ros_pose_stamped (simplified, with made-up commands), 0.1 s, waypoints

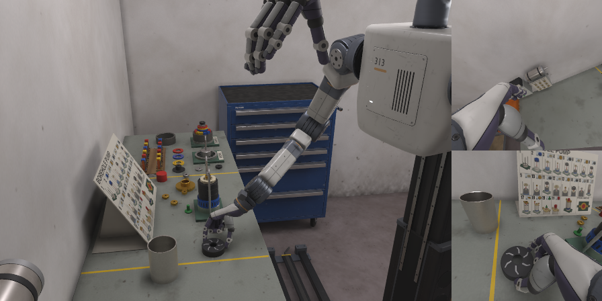R 458 -321 821, 36 35 -87, 71 -71 1, 40, tips 15 10 124, 15 87 126, 6 44 67, -10 40 59, -21 40 54. L 531 191 1496, 0 0 -100, -100 0 0, 96, tips 15 12 123, 21 -106 124, 4 -106 125, -13 -107 122, -28 -104 102. Base. Camera 823 665 1589, -35 -85 -39, -92 38 -1
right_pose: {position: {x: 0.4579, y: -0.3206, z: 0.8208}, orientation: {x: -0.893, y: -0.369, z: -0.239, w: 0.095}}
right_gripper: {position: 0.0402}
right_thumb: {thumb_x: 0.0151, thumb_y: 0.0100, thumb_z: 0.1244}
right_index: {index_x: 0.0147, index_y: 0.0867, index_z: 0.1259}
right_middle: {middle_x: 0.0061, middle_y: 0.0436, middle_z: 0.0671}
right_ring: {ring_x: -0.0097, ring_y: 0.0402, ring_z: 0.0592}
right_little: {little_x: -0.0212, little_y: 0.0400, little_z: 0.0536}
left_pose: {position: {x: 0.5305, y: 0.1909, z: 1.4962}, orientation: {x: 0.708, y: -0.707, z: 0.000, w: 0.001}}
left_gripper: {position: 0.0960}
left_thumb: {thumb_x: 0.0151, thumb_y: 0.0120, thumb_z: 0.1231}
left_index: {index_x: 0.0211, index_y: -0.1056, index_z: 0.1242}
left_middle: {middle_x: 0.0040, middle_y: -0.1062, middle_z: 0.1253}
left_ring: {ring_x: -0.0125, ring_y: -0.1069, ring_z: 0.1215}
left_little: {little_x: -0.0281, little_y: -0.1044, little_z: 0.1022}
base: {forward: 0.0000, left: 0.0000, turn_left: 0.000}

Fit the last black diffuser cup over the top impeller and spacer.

right_pose: {position: {x: 0.4581, y: -0.3205, z: 0.8454}, orientation: {x: -0.895, y: -0.365, z: -0.239, w: 0.096}}
right_gripper: {position: 0.0255}
right_thumb: {thumb_x: 0.0162, thumb_y: 0.0262, thumb_z: 0.1227}
right_index: {index_x: 0.0159, index_y: 0.0708, index_z: 0.1250}
right_middle: {middle_x: 0.0061, middle_y: 0.0436, middle_z: 0.0634}
right_ring: {ring_x: -0.0098, ring_y: 0.0412, ring_z: 0.0569}
right_little: {little_x: -0.0213, little_y: 0.0410, little_z: 0.0511}
left_pose: {position: {x: 0.5305, y: 0.1909, z: 1.4965}, orientation: {x: 0.708, y: -0.706, z: 0.001, w: 0.001}}
base: {forward: 0.0001, left: 0.0006, turn_left: 0.000}
